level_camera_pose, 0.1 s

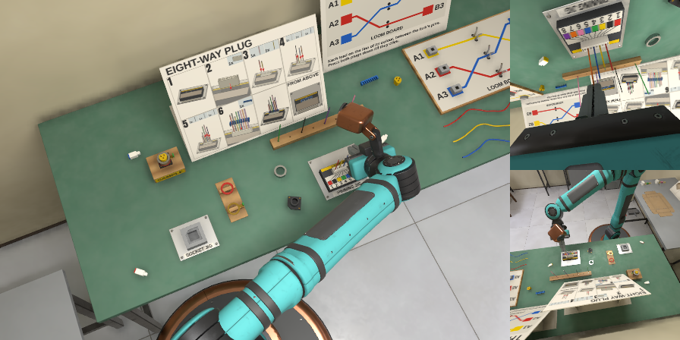R 254 1255 557, -26 73 63, -92 0 -39, 1. Camera 1392, 0 93 37, 100 0 0
R563814389474573563408500461001

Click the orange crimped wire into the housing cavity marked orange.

R563814389474573563408500461000
